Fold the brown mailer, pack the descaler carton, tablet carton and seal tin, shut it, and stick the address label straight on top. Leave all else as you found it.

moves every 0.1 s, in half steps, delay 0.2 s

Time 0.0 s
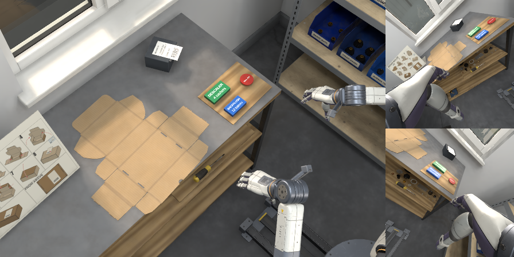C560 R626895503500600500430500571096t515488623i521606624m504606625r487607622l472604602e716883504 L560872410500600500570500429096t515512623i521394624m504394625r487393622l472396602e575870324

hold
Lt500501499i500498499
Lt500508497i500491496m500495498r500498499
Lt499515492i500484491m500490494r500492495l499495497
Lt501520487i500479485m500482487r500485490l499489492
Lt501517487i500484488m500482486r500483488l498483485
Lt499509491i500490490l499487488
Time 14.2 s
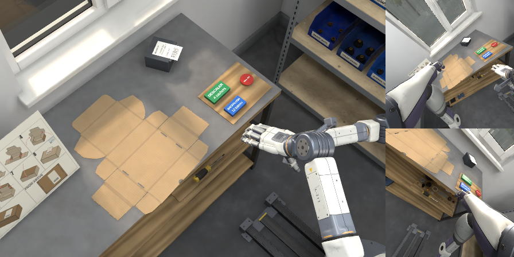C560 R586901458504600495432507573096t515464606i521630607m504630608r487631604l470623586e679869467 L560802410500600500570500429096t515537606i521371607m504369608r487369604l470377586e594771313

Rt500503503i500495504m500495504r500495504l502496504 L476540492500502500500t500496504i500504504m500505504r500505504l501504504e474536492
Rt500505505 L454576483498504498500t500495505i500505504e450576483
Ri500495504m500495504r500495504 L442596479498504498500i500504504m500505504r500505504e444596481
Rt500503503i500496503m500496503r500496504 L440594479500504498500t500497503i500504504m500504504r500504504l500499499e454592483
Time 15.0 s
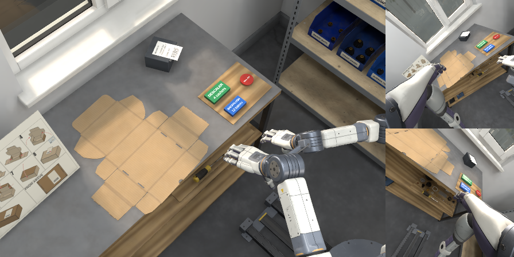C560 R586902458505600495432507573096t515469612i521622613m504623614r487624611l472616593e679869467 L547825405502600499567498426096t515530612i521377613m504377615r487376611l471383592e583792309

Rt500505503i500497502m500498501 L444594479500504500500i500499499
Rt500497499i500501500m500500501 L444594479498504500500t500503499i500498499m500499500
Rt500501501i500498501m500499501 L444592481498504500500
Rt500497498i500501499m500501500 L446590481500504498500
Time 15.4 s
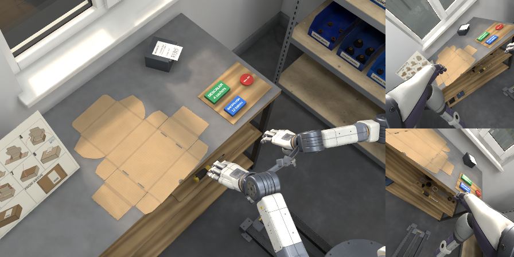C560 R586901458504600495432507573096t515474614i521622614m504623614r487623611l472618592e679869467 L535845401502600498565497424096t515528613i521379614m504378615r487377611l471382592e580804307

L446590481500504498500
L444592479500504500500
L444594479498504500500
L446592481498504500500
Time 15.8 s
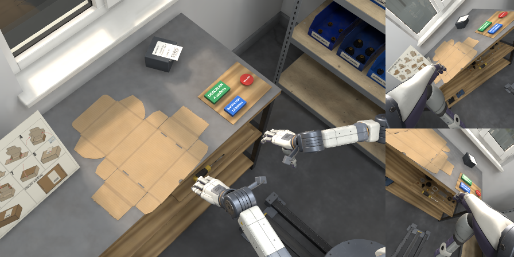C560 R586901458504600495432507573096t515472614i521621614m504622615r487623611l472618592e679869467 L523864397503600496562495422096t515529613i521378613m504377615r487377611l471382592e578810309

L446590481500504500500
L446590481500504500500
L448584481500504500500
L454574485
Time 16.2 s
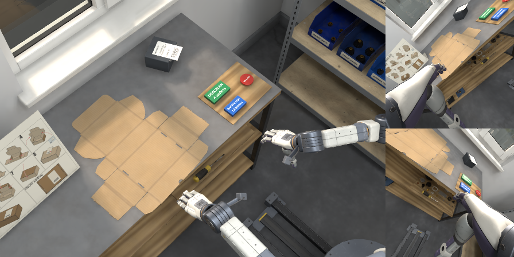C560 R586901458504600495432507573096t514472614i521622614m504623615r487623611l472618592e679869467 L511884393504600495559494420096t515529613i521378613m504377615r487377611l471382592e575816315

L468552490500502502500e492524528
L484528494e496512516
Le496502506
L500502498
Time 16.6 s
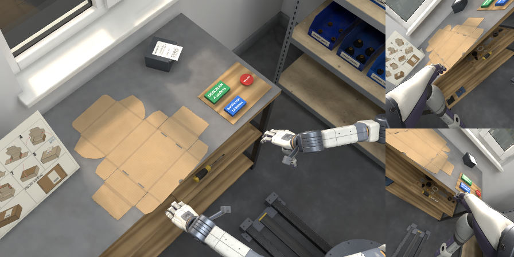C560 R586901458505600495432507573096t514472614i521622614m504623615r487623611l472618592e679869467 L502900390504600495557493418096t515529613i521378613m504377615r487377611l471382592e572823322

hold
hold
hold
B505500501
B514500503
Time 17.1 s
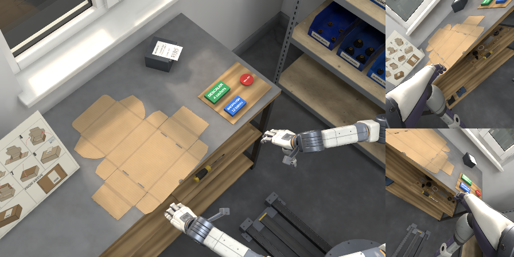C560 R586901458504600495432507573096t514472614i521622614m504623615r487623611l472618592e679869467 L501901389504600495557494418096t515529613i521378613m504377615r487377611l471382592e572824323

B524500506
R496506504500500498500 L494506506498500498500 B533500508
B541500510
R496502502 B548499512
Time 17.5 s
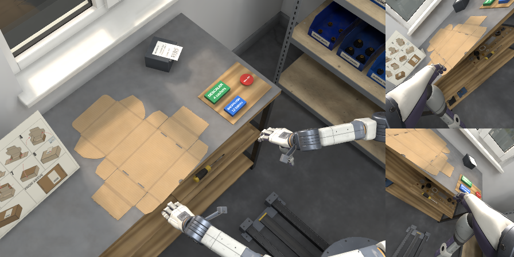C560 R582901461504600495431507572096t514472614i521622614m504623615r487623611l472618592e675869470 L498901391503600495558494419096t515529613i521378613m504377615r487377611l471382592e568824326

B556498514
B561498515
B564498516
B568496517
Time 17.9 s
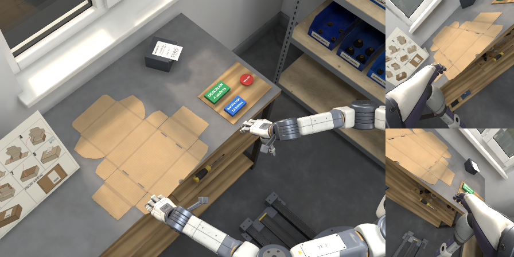C560 R565901471505600495429507570096t514472614i521622614m504623615r487623611l472618592e657869484 L483901399504600495561493421096t515529613i521378613m504377615r487377611l471382592e556824336

B569495517
B567495516
B566494516
B563493516
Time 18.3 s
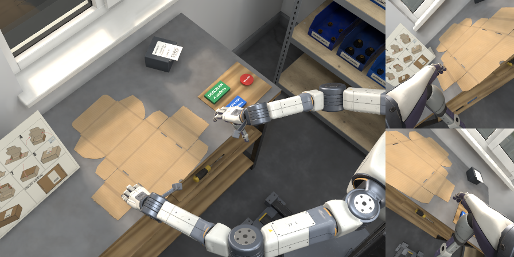C560 R540902486506600495425507566096t514472614i521622614m504623615r487623611l472618592e632869503 L462901409505600495565493424096t515529613i521378613m504377615r487377611l471382592e538824350

B559493515
B554493514
B546493512
B539494510
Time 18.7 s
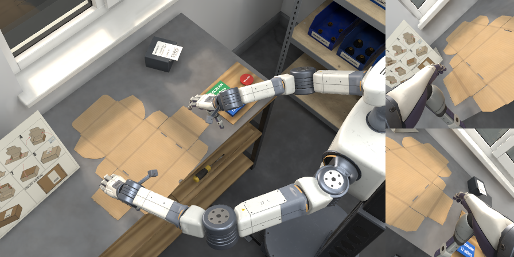C560 R517901500506600496422507562096t514472614i521622614m504623615r487623611l472618592e607869521 L442901419505600495568493427096t515529613i521378613m504377615r487377611l471382592e521824364

B531496507
B521497505
B512497503
hold
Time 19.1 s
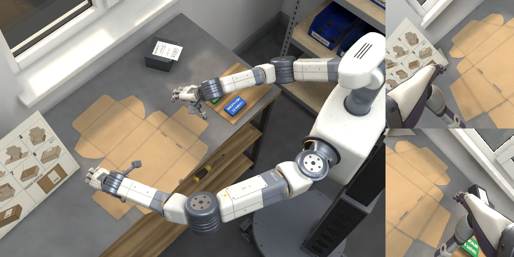C560 R502902508506600496420507560096t514472614i521622614m504623615r487623611l472618592e592869532 L430901426505600495571493429096t515529613i521378613m504377615r487377611l471382592e511824373

hold
hold
hold
hold
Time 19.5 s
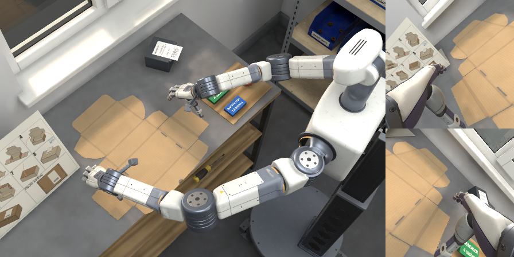C560 R500901510506600496420507560096t514472614i521622614m504623615r487623611l472618592e590869534 L428901427505600495571493430096t515529613i521378613m504377615r487377611l471382592e509824375

hold
hold
hold
hold
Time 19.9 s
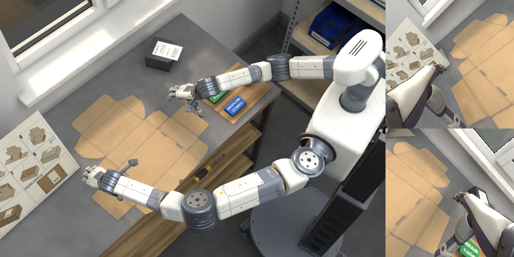C560 R500902510506600496420507560096t514472614i521622614m504623615r487623611l472618592e590869534 L428901427505600495571493430096t515529613i521378613m504377615r487377611l471382592e509824375

hold
R500544502e506500510 L500544502
R500586504e512512506 L500586502
R500602506e516526496 L500604502
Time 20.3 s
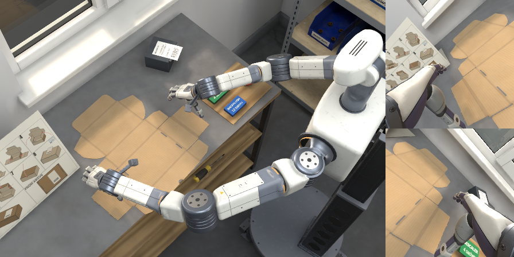C560 R500901510506600496420507560096t514472614i521622614m504623615r487623611l472618592e590869534 L428901427505600495571493430096t515529613i521378613m504377615r487377611l471382592e509824375

R498590502e514526488 L498590502
R500568500e508512494 L500570500
R502548498e502500502 L500548500
R502534500e500500502 L502534500
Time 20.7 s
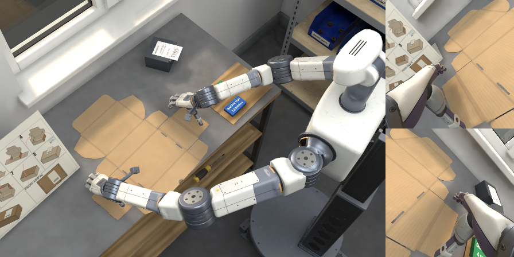C560 R499920511506600496420508560096t514472614i521622614m504623615r487623611l472618592e592873534 L428920427506600495571492430096t515529613i521378613m504377615r487377611l471382592e508834381

R500526502e502502498 L500526500
L500514500
R500508500 L500508500
hold
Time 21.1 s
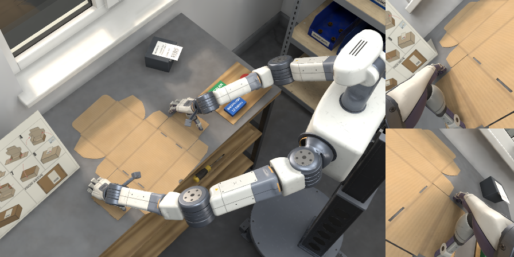C560 R500928511505600496420507560096t514472614i521622614m503622614r487623611l472618592e592873534 L428928427505600495571493430096t515529613i521378613m504378615r487377611l471382592e507839384

hold
hold
Rm501500501 Le504506498
L500504502e506518494
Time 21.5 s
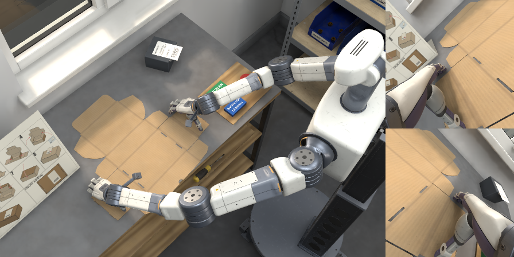C560 R500928510505600497420506560096t514472614i521622614m503623614r487623611l472618592e593873534 L428929427504600496571494430096t515529613i521378613m504377614r487377611l471382592e508840384

Le508524492
Rm502500501 Le508526494
Le510526494
Le508526496
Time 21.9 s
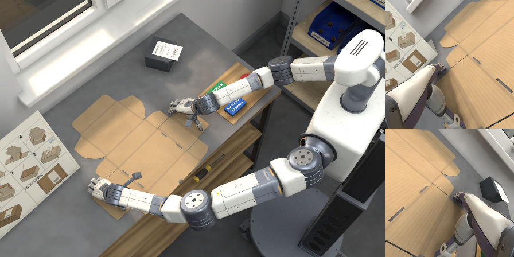C560 R500928510504600497420506560096t514472613i521622614m503623615r487623611l472618592e593873534 L429929428504600496571494430096t515529613i521378613m503377614r487377611l471382592e509843382

Lm501499501e508526498
L498504500e510526500
Rm501501500 Le510528502
Le510528502
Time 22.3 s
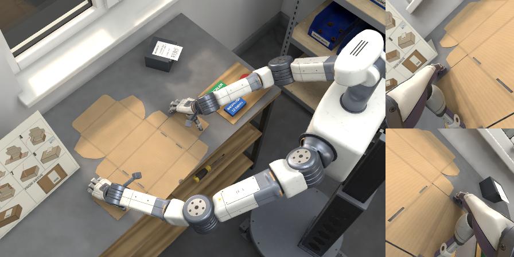C560 R500928511504600497420505560096t514472613i521622614m504622615r487623611l472618591e593874534 L429929428504600496571494430096t515529613i521378613m504377615r487377611l471382592e511848381

Le510528504
Le512530506
Le510530510
Lm501500499e510528510
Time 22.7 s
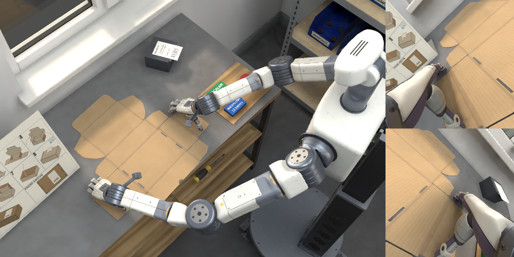C560 R500928510504600497420506560096t514472614i521622614m504623614r487623611l472618591e593874534 L428928428504600496571494430096t515529613i521378613m504377615r487377611l471382592e513854381

Le510530512
Le510530514
R500506500m502501501 L498504500e512530518
Le514530520
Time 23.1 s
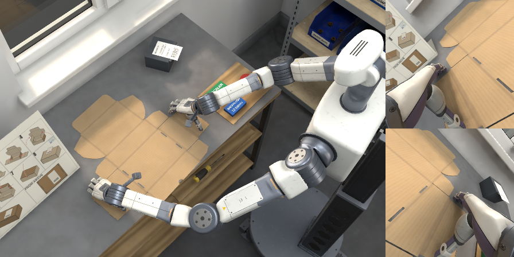C560 R500928510504600497420506560096t514472614i521622614m504623614r487623611l472618591e593874534 L429929428505600496571494430096t515529613i521378613m504377614r487377611l471382592e515860382

Lm500501501e510528520
Lm499501501e512526522
hold
hold
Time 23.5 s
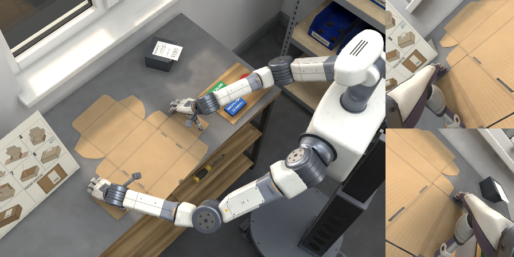C560 R500928510504600497420505560096t514472613i521622614m504624615r487623611l472618591e593874534 L429929428505600496571494430096t515529613i521378613m505376614r487377611l471382592e518867386

Rm501500500
Lm499502501
L498504500
hold
R502506494 L506504498
R506506486m500499501 L514504496m499502502
R508504482 L518504494m500503502
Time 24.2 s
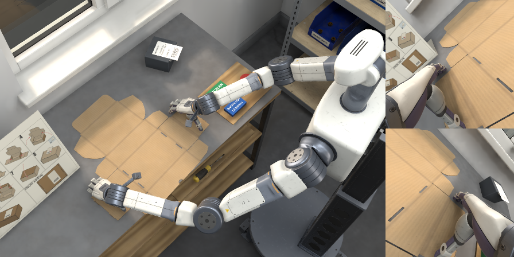C560 R500928511504600497420506560096t514472613i521622614m504623614r487623611l471618591e593873534 L429929428505600496571494430096t515529613i521378613m504376614r487377611l471382592e518869387

R510502480e498496504 L520502494
R524502480498500498500m501496502e502492516 L526502494m501505502
R540502479498502498500m501495502e514502520 L534502492498502498500m501505502
R556504477498504498500e524514518 L544504487498506498500
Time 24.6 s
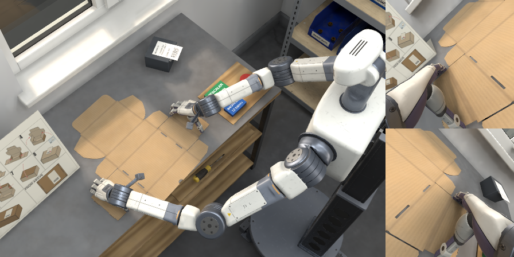C560 R501929508505600497420506560096t514472613i521622613m504626614r487623611l471618591e593874534 L432929427504600495571494430096t515529613i521378613m503375614r487377611l471382592e521870383

R568504471498506498500m500495502 L552504485500506498500m501505502e535510452
R574504469498506498500 L558504483500506498500
R576504469498506496500m499495502 L560504483498506498500
R576504469500506496500 L560504483498508498500m502504502
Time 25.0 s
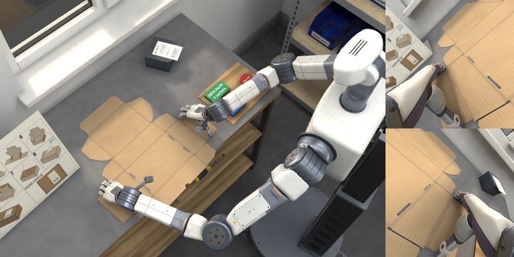C560 R512928502504600496422505562096t515471613i521623613m505624614r487623611l471618591e597876538 L440929424504600495569494428096t515529613i521378613m503377615r487377611l471382592e527872373

R574504471500506496500m499495502 L556504485m502504501
R562504475498506496500e522516504 L548504489500506496500
R546504481 L538504493
R528504488 L524504494m501502501
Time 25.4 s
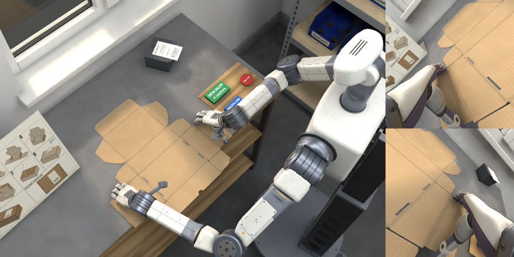C560 R527928496504600496424505565096t515471613i521622613m505623615r487623611l471618591e605881539 L452929421503600495566494425096t515529613i521378613m504378615r487377611l471382592e535871362

R518504492m499496502 L514504498498502498500
hold
R506506498498502498500 L504504500m500502501
hold
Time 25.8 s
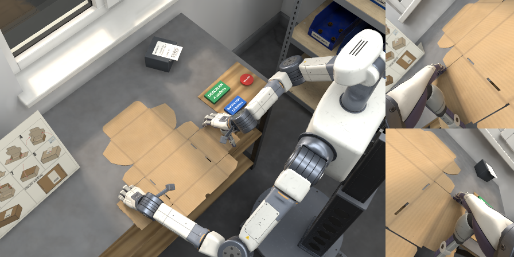C560 R534928493504600496425506566096t515471613i521622613m504623615r487623611l471618591e607883540 L458929419503600495565494424096t515529613i521378613m504378615r487377611l471382592e538870357

R502504500m499495502
R502502500 L502500500t500496502i500504503m500501501r500506504l500505505
R494484498498498496500 L496482500500502498500t500489507i500511508m500499500r500513509l500512509
R486462496498496498500t500502501i500496503m499497501r500496503l500495505 L492458498502502500500t500488507i500512508r500513508l500512509
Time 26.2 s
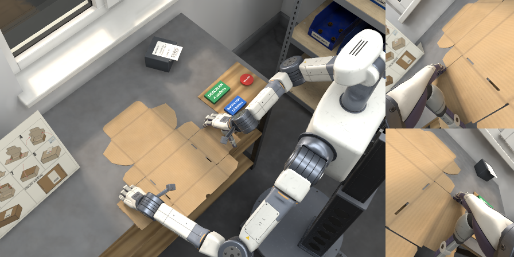C560 R534928493504600496426506567096t515471613i521622613m504623615r487623611l471618591e607883540 L458929419503600495565494424096t515529613i521378613m504377615r487377611l471382592e538870357

R476456490498488500500t500508505i500489508m500501499r500489508l500488510 L508446496508504506500i500513508r500513506l500511507
R472466484500480500500t500509506i500489508m500503499r500489508l500488509 L534450496514508510500i500512506r500513503l500510505
R470478478500472500500t500507505i500488508r500488507l501490507 L558456499520512514500t500496502i500513504r500511501l500511505e557484445
R466486476498468502500t500505503i500486505r500488504l501489506 L574460499524512516500t500492504i500512502r500513500l500506502e583512451
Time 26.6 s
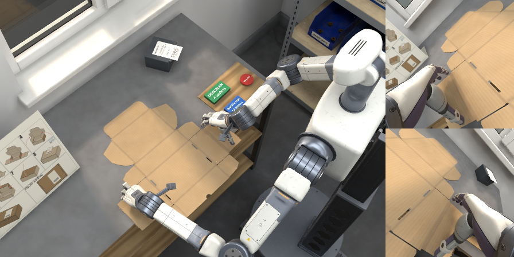C560 R531922491505600495422507562096t515476616i521616619m504621615r487616616l471610598e604881540 L459921419501600498563498422096t515517621i521391623m504377615r488393621l472400605e538867354

R464492476498466502500t500505503i500486503r500488502l501492504 L584466497526512516500t500489503i500512500r500511500l500502501e601526459
R462492474498466502500t500507503i500488501r500488501l500494503 L588466495528514518500t500489502i500509499r500505500e610528467
R462490472496464504500t500512504i500491499r500488500l500499501 L588470495530514518500t500492501i500503500r500503500e614534480
R462492474496464504500t500512503i500497500r500495500l500498501 L584482493530514516500t500497500m500502501r500489500l499489495
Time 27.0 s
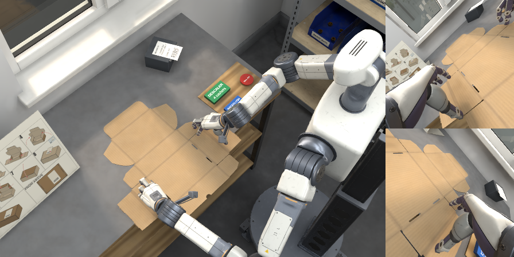C560 R523919486506600496409507541096t515484621i521597626m503622615r488601621l473597606e600877540 L474912419489598516554519418096t515507624i521409626m504377615r488409621l473411609e554867343

R462492474498464502500i500495500r500495500l500494503e478476498 L576496491530514514500t500486501i500506500m500506503r500491500l500491496
R460490471498464502500t500506500i500497500r500497500l500495502e476474496 L570508491532512514500t500496500i500502500m500508505r500504500l500502501
R460490473498464504500t500501500i500501500m501499500r500510500l499508496e478478494 L566516491532512514500t500497500m500512508r500507500l500505502
R462492474498464504500t500514501i500495500m501495502r500510500l500508496e478480490 L564520491532512514500t500500499m500511507
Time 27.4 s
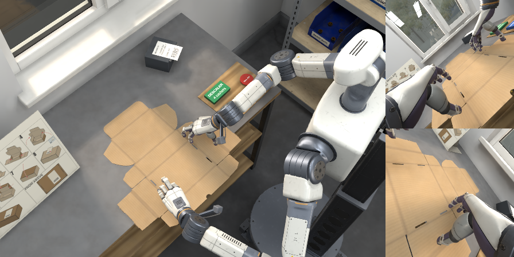C560 R515917480505600495401506515095t515497625i521590626m503622615r488591622l472592608e595872539 L492908418480590539542543420084t515496625i521413626m504380617r488401622l473404606e578875341

R462492472496464502500t500505500i500499500m500493505r500496500l500497501 L564520491532512514500m500511505r500503500
R462496472496464502500m500489508l500499501e472472488 L562520493530512514500m500512503
R462504468496464502500t500499499m500490507r500496500e468464486 L556528497528512512500m500511501
R464514466496464502500m500488505r500498500l500496502e470472476 L546540505522510508500m500512500
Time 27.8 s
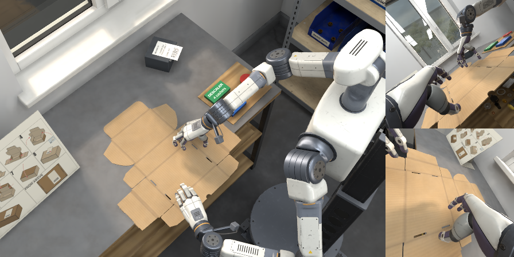C560 R507915474505600495401505488082t515505625i521587626m504617619r488594622l472595607e590868537 L505911417475576560530565430077t515495624i521412626m504394625r488410622l473410609e598885351

R466524464496466500500m500488503l501497501 L532550514514508506500m500511500
R471534462494468500500m500489501l501496502 L518558524508504502500t501485500i500507500m500501500
R476536466494472500500m500488500l500498501 L502550532t500501500i501500500m500499500
R482536472496478502500m500489500l500498501 L489536538i500498500m500502500
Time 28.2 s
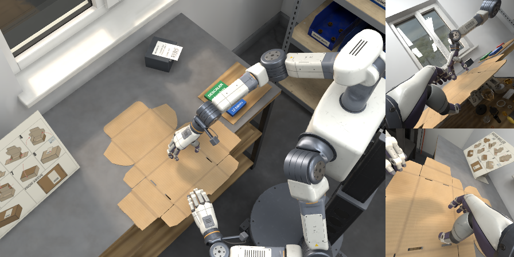C560 R499919467507600494407504463075t515505624i521588626m504601625r488590622l472593608e584862531 L514920419475565572521576439068t515494624i521412626m504409625r488411622l473410609e607892361

R488534484498488502500t500516500i500492500m500499500 L477518542
R494532492500494500500t499500500i501500500m500501500 L471506544t500501500i500501500m500502500r500502500l500501500
R500524500t500497500i500502500m500498500 L478492532t500497500i500499500
L490478514500500500500t500489500i500503500m500501500r500504500l499502500
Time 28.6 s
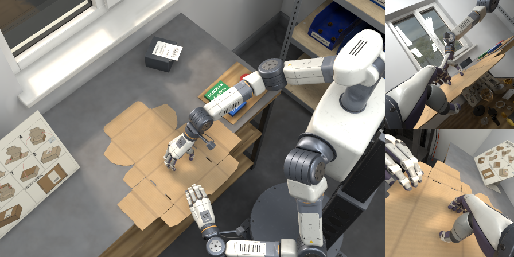C560 R496926461507599492413502450060t515512625i521584626m504589624r488590622l472591609e581864522 L511926427475564572521577439069t515495624i521412626m504410625r488411622l473411609e604896367

Rm500501502 L494464504t501477499i500509500m500505500l499499499
R504520502m500501503 L494456504t501465495i500516499m500508499l499498499
Rm500502503 L488452508t502467494i500514499m500508499e492490480
Rt501499500m500503503 L482452516t502473493i500510499e484492480
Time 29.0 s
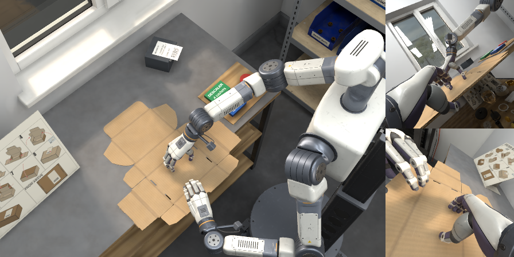C560 R495926461505600492414500450067t515506624i521588626m504587623r488589622l472591609e581865521 L510921429475565572521576439055t516486624i521419626m504413625r488415622l473416611e602896367

Rm501504503 L476456522t502477493i500512497m500512499r500504500l499500498
Rm501505503 L468462528t499508502i500497501m500501501r500502500l499501499
L462474533i500494501m500504501r500510500l499505498
Rm501506502 L460486537t497513503m500502501l500506499
